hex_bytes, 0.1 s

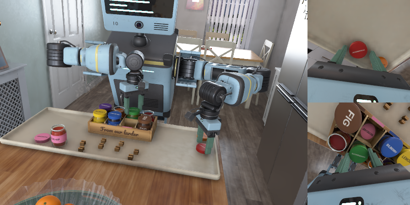R -55 421 906, 1 100 -1, -82 0 -57, 53. L 222 481 762, 1 100 0, -21 0 98, 68. Base. Camera 1409, 3 39 92, 100 -7 0

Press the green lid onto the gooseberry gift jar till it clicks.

8008017998008008009E68047FB81E800800800622800800800
